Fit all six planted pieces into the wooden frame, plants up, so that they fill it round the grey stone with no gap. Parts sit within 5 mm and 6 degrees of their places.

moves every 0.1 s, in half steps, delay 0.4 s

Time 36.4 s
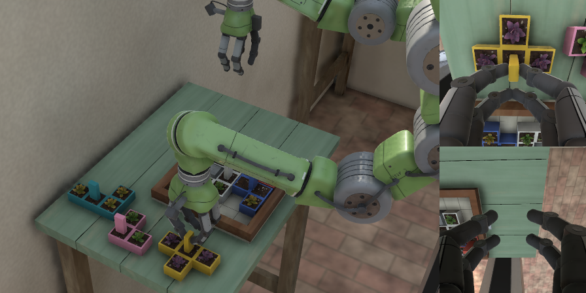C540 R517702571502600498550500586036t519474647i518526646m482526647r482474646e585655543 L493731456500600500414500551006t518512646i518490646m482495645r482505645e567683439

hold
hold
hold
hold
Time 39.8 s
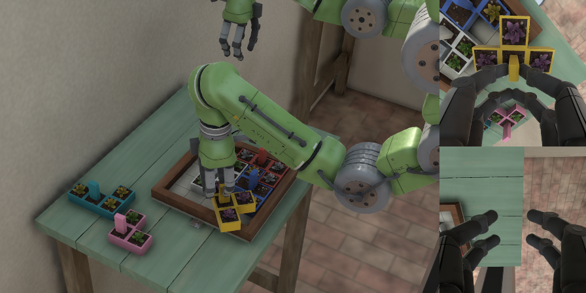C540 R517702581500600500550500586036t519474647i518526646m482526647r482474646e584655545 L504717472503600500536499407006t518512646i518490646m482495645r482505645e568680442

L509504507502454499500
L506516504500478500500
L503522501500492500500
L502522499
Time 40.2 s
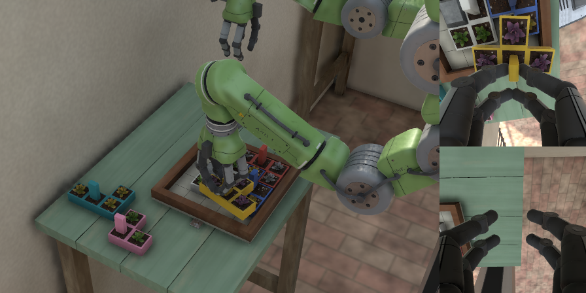C540 R517702581500600500550500586036t519474647i518526646m482526647r482474646e584655545 L507717476502600502580499440006t518512646i518490646m482495645r482505645e570681442

L501516497
hold
hold
hold
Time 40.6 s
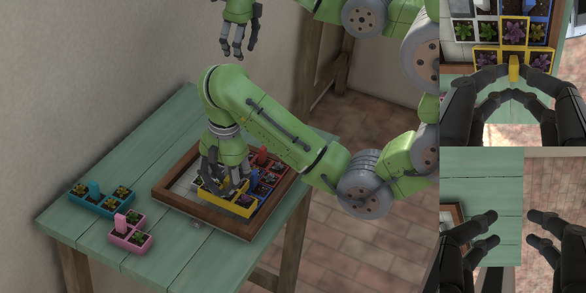C540 R517702581500600500550500586036t519474647i518526646m482526647r482474646e584655545 L507721477503600502586499449006t518512646i518490646m482495645r482505645e570685442

L502498499501500502500
L501500502499500504500
L499504503497500503500
L501508502
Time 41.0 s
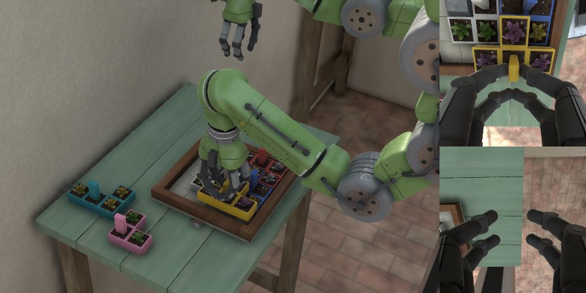C540 R518702581500600500550500586036t519474647i518526646m482526647r482474646e584655545 L507722477503600503586499449006t518512646i518490646m482495645r482505645e570685442

L502510499
L502510499e503500497
L501510497e502500499
L502510499e504502499
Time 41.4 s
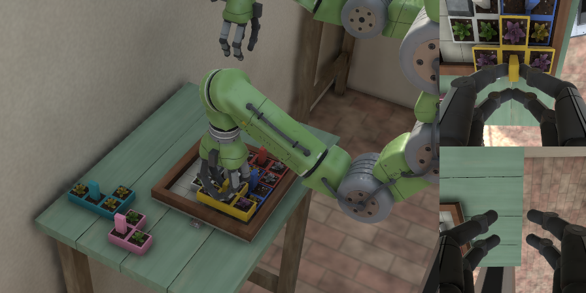C540 R517702581500600500550500586036t519474647i518526646m482526647r482474646e584655545 L507723477501600501586500449006t518512646i518490646m482495645r482505645e570686442

L502510499
L502510499
L501510497
L501510497501500502500
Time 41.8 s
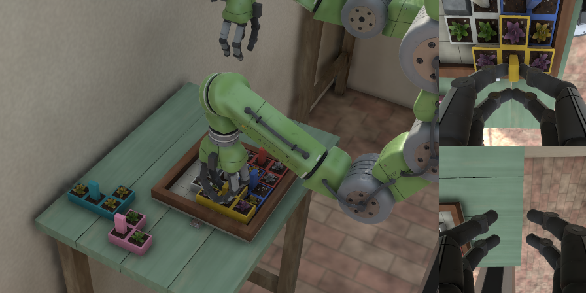C540 R518702581501600500550500586036t519474647i518526646m482526647r482474646e584655545 L507726477501600501586500449006t518512646i518490646m482495645r482505645e571686442

L502510499
L502510499
L502506499
hold
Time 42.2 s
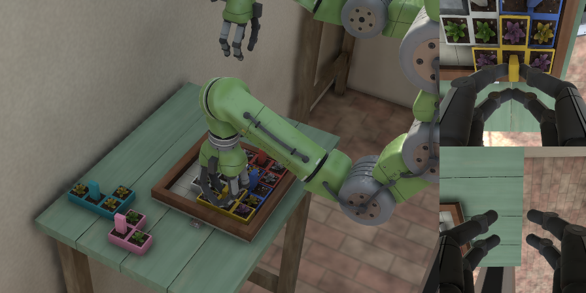C540 R517702582500600500550500586036t519474647i518526646m482526647r482474646e584655545 L507728477501600501586500449006t518512646i518490646m482495645r482505645e572687441

L502500499
hold
hold
Lt500491497i500513495m500511495r500489495
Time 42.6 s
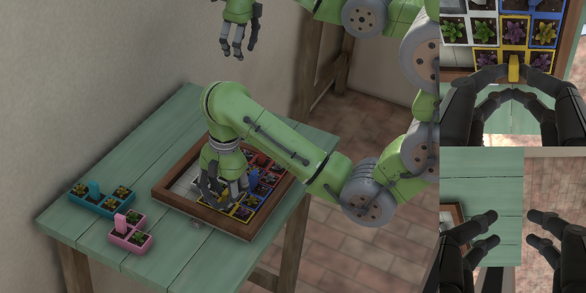C540 R518702582500600500550500586036t519474647i518526646m482526647r482474646e584655545 L507730477500600501586501449006t518512646i518490646m482495645r482505645e572688441

L501498497t500501500i500501500m500501500r500499500
Li500499500m500499500r500501500
Lt500501500i500499500m500499500r500501500
Lt500501499i500498499m500498499r500502499
L502496499t500502499i500498499m500498499r500502499
L502484499t500509499i500491499m500489500r500511500
L498470501500502500500t500508500i500492500m500488501r500512501
L480454503498514501500t500505500m500489501r500511501
L456444507497528503500t500500501m500494501r500506501
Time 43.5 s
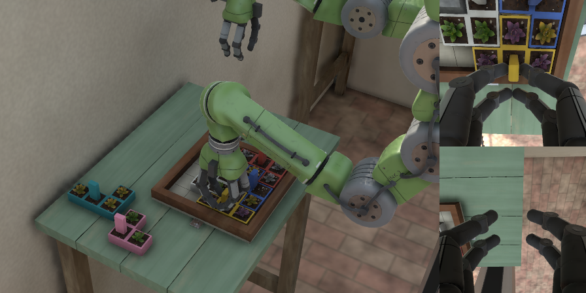C540 R517702581500600500550500586036t519474647i518526646m482526647r482474646e584655545 L507729477500600501586500449012t518515646i518487646m482492645r482508645e572688441

L422458512496548506500
L398482517492564507500
L383494522493574509500m500499500
L376498522493578511500
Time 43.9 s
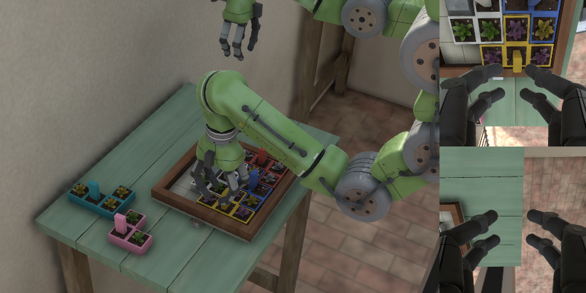C540 R518702581500600500550500586036t519474647i518526646m482526647r482474646e584655545 L502721478499600500581501441026t518522646i518479646m482480646r482520646e567684444

L376498522496578514500
L378498519499580515500
L378498519501580515500
L378498519501578515500
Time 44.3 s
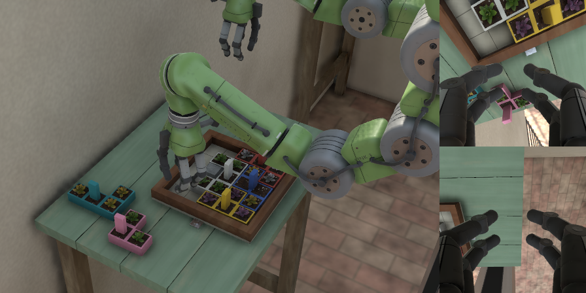C540 R517702582500600500550500586036t519474647i518526646m482526647r482474646e584655545 L478719482494600497542500409026t518521647i518479646m482479647r482520647e549678452

L384500519503574516500
L394504518505566513500
L422508512506548511500
Re496502501 L454510508505530507500e465458502
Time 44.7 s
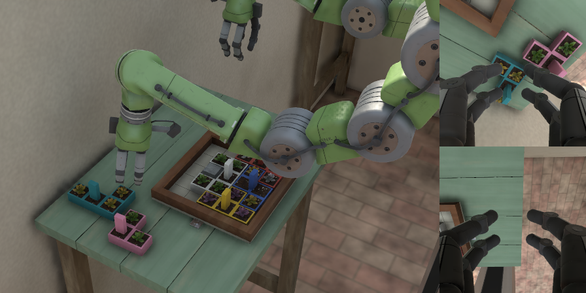C540 R518702581500600500550500586036t519474647i518526646m482526647r482474646e584655545 L452719486485599502487500401026t518521647i518479646m482479646r482520647e532669456

L482508504e483478500
L498500501501504504500
hold
hold
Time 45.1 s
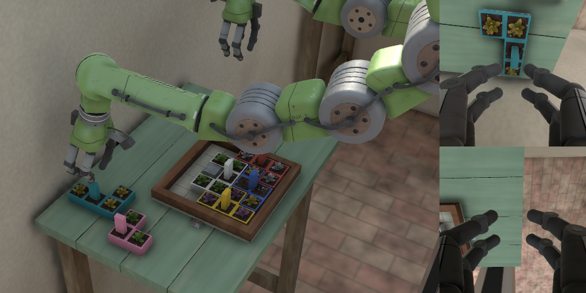C540 R517702582501600500550500587036t519474647i518526646m482526647r482474646e584655545 L435721490482598510452501412026t518521647i518479646m482479646r482520647e520658457

L500510500t500496499i500502500m500502500r500497500
L500522500t500494499i500504500m500505500r500495500
L502534499t500494500
L504538501t500496500i500504500m500505500r500495500
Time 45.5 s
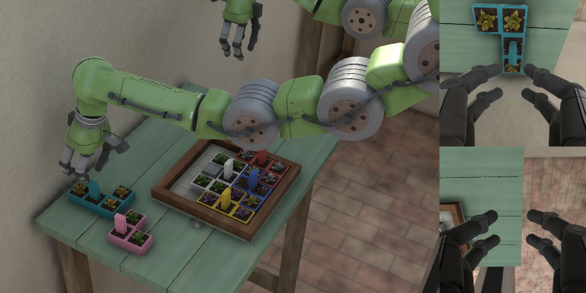C540 R518702581500600500550500587036t519474647i518526646m482526647r482474646e584655545 L434721490481597511451500413026t518521647i518479646m482479646r482520647e520658457

L504532501t500496500i500504500m500505500r500495500
L504522499501500502500t500495500i500504500m500505500r500495500
Li500504500m500505500r500495500
L504502499t500495500i500504500m500505500r500495500
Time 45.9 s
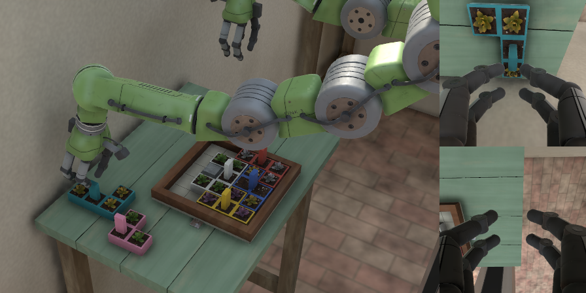C540 R517702581501600500550500586036t519474647i518526646m482526647r482474646e584655545 L434727490481598511451500413016t518515647i518483646m482484646r482516647e519658457

Lt500501500i500499500m500505500r500495500
Lm500505500r500495500
Lm500505500r500495500
Lt500495498i500506498m500504498r500496498
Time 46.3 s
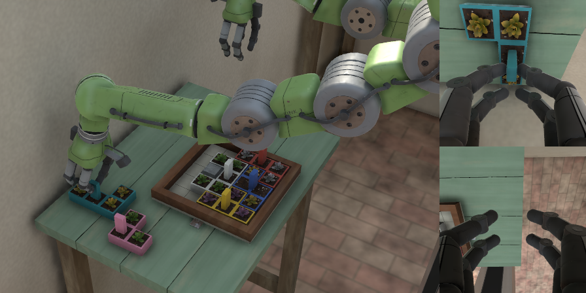C540 R518702581500600500550500586036t519474647i518526646m482526647r482474646e584655545 L434730490480597511451500413009t518511647i518486647m482489647r482510647e519659457

Lt500488495i500515494m500513493r500487493
Lt500483492i500524489m500521487r500479487
Lt500483492i500525488m500522487r500478487
hold
L503496497
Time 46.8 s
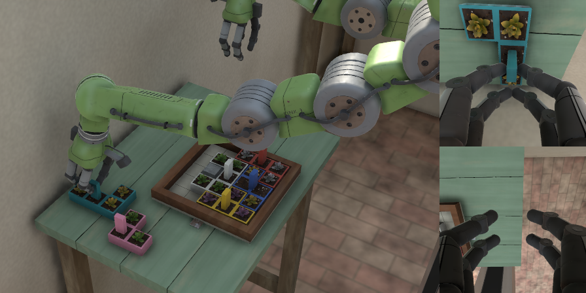C540 R517702582500600500550500586036t519474647i518526646m482526647r482474646e584655545 L434731490480597511451500413009t518511646i518486646m482493647r482506647e519659458

hold
hold
hold
L504480499
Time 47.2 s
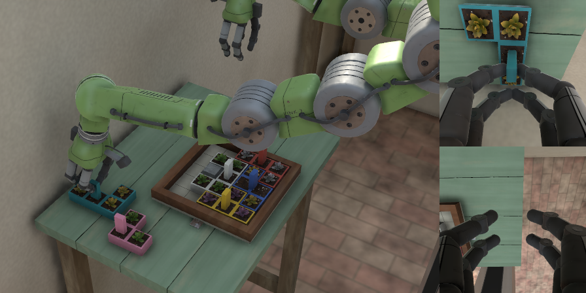C540 R517702581500600500550500586036t519474647i518526646m482526647r482474646e584655545 L434731490480597511451500413006t518509646i518487646m482495645r482505645e519659457

L506460500500502500500
L521436505500514500500
L540426511499532498500
L567440521499554498500
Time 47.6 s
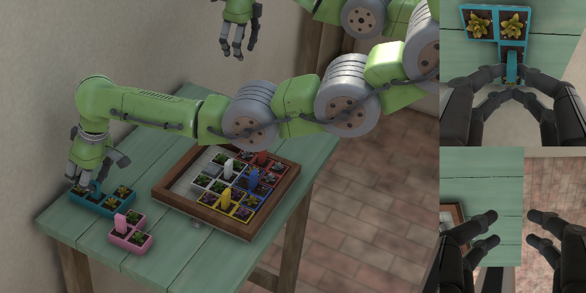C540 R517702581501600500550500586036t519474647i518526646m482526647r482474646e584655545 L434730490480597511451500413006t518509646i518487646m482495645r482505645e520659457

L589464530499574498500
L604488536499584496500
L606496537499588496500
L609500538499590496500
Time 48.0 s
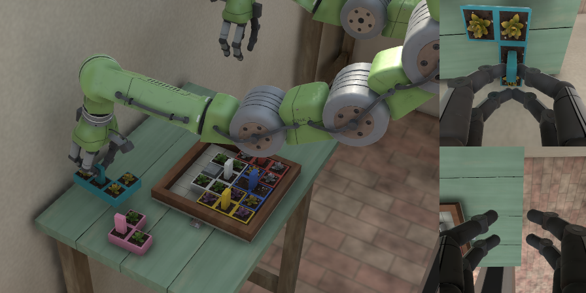C540 R517702581501600500550500586036t519474647i518526646m482526647r482474646e584655545 L442717492483597515433500426006t518509646i518487646m482495645r482505645e525663456

L607498539497590499500
L607498539497588499500
L604500536497586499500
L589500530499574498500
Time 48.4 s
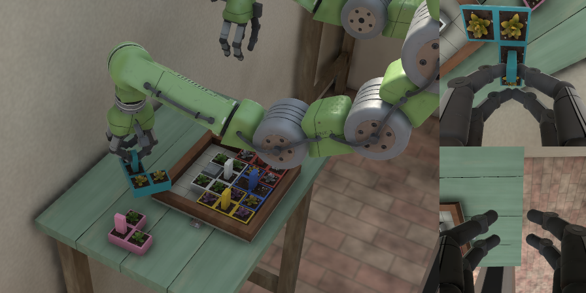C540 R517702581501600500550500586036t519474647i518526646m482526647r482474646e584655545 L463715500495598521403500477006t518509646i518487646m482495645r482505645e536669456

L570502524499558498500
L543512515499536498500
L519522506499516498500
L506524500
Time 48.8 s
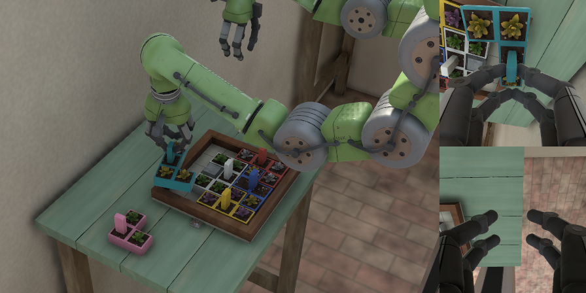C540 R518702582501600500550500586036t519474647i518526646m482526647r482474646e584655545 L482715507506598519405500530006t518509646i518487646m482495645r482505645e543670457

L501520497
L501512497500500500500
hold
L504498499
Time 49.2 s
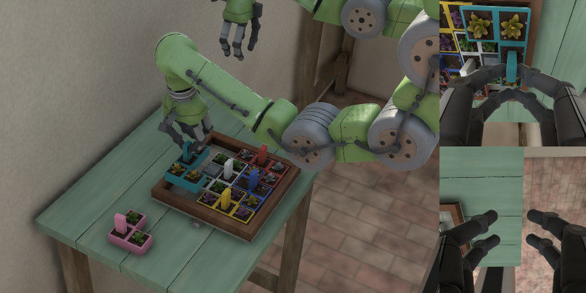C540 R517702582500600500550500586036t519474647i518526646m482526647r482474646e584655545 L489719510511598517414501550006t518509646i518487646m482495645r482505645e547671458

hold
hold
L501502497498500501500
L499508498497500503500
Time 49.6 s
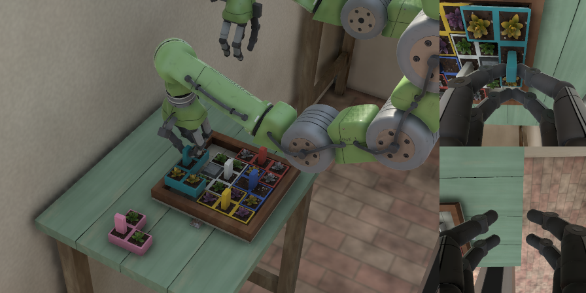C540 R517702582500600500550500586036t519474647i518526646m482526647r482474646e584655545 L489721510511598517414501550006t518509646i518487646m482495645r482505645e547672458

L500510500
L502510499
L501508497
L501510497
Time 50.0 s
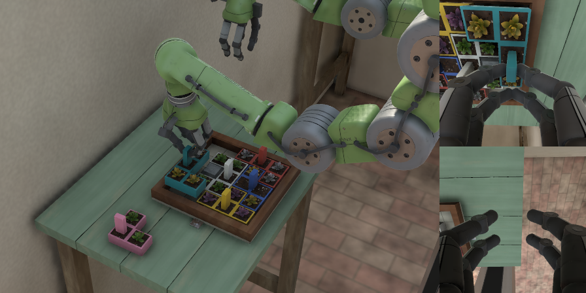C540 R517702582500600500550500586036t519474647i518526646m482526647r482474646e584655545 L489721510510598516414501550006t518509646i518487646m482495645r482505645e547672458

L501510497
L504510499
L502508499
L501508497
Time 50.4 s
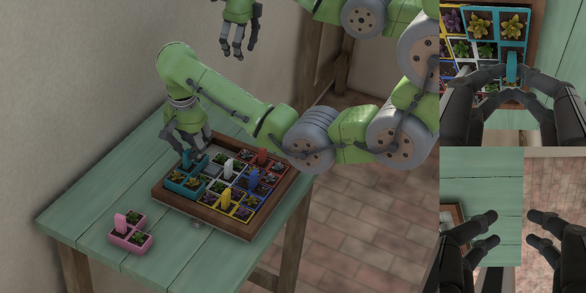C540 R518702582500600500550500586036t519474647i518526646m482526647r482474646e584655545 L489724510509598515414500550006t518509646i518487646m482495645r482505645e547673458

L501510497
L501510497
L502510499
L502508499
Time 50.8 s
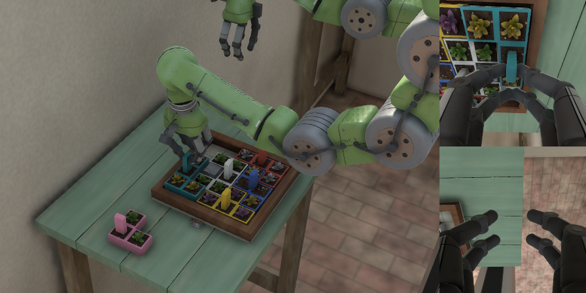C540 R517702582500600500550500586036t519474647i518526646m482526647r482474646e584655545 L489726510509598515414500550006t518509646i518487646m482495645r482505645e548674458

Le497484503
L501500497
hold
hold
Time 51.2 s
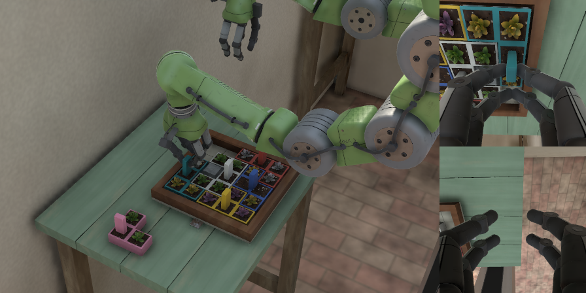C540 R517702582500600500550500586036t519474647i518526646m482526647r482474646e584655545 L489729510510598515414500550006t518509646i518487646m482495645r482505645e548674458

hold
hold
L501502497
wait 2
Lt500488495i500518492m500516492r500484492
Lt500496499i500507498m500506498r500494498
Lt500501500i500499500m500499500r500501500
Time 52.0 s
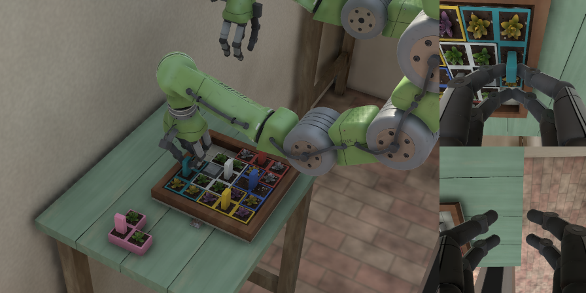C540 R518702582500600500550500586036t519474647i518526646m482526647r482474646e584655545 L489729510509598515414500550006t518509646i518487646m482495645r482505645e548673458

Lt500501500m500499500r500501500
Lt500502499i500498499m500498499r500502499
L502498499t500502500i500498500
L502484499t500506500i500494500m500493500r500507500
L501468496500498500500t500509501i500491501m500488501r500512501
L490454484498486501500i500493500r500512501
L477448470496472501500i500497500m500492501
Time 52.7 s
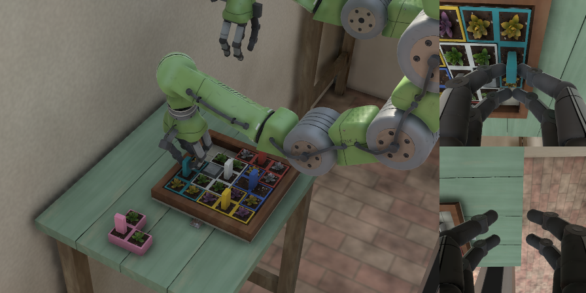C540 R517702582500600500550500586036t519474647i518526646m482526647r482474646e584655545 L489729510509598515414500550012t518512646i518484646m482492645r482507645e548673458

L460460452494450502500i500501500
L448482436492434501500r500502500
L440496426492424501500
L435498423490420501500
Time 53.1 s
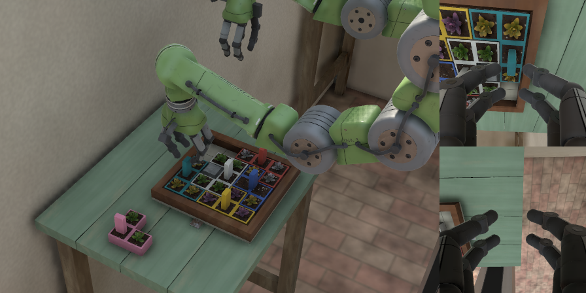C540 R518702582500600500550500586036t519474647i518526646m482526647r482474646e584655545 L487721507507599515409500541028t518521647i518477646m482481646r482519646e547671457

L435500423489420500500
L435498423489420498500
L436498425490420497500
L436500425490420497500
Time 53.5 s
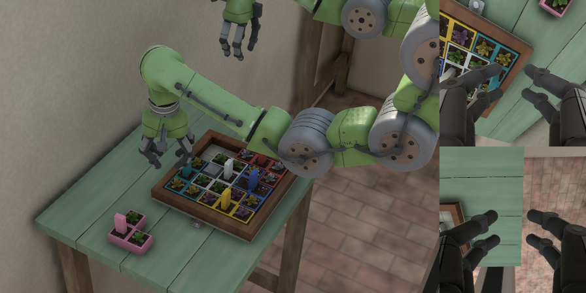C540 R517702581500600500550500586036t519474647i518526646m482526647r482474646e584655545 L474719493500599511400501490027t518521647i518478646m482480646r482521646e543671454

L439504428492424496500
L445508434494430496500
L460512452495450498500
L477512472497470499500
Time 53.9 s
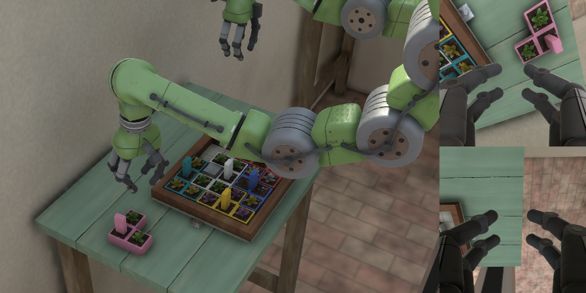C540 R517702582500600500550500586036t519474647i518526646m482526647r482474646e584655545 L460719477499600503422501437026t518521647i518479646m482480646r482521646e534668451

L492506488498486501500
L501500496
hold
hold
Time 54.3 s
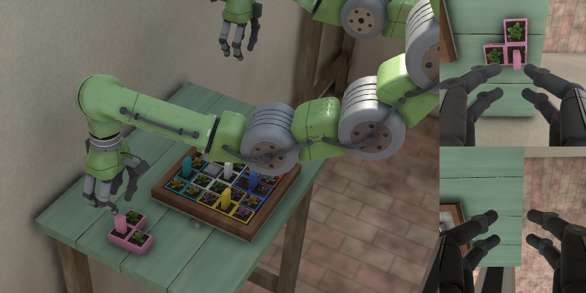C540 R517702581501600500550500586036t519474647i518526646m482526647r482474646e584655545 L451722466501600500451501413026t518521647i518479646m482480646r482521646e526664449

hold
hold
L503498501
hold
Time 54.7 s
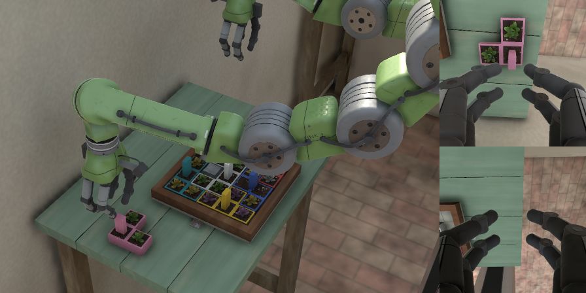C540 R517702581500600500550500586036t519474647i518526646m482526647r482474646e584655545 L451722466501600499453500412026t518521647i518479646m482480646r482521646e526664449

L503498501
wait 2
L504508499t500494499i500504500m500505500r500496500
L504520499503500501500
L504534499t500494500i500504500r500496500
L502538499t500495500i500505500m500505500r500495500
L502532499500498500500t500496500m500505500
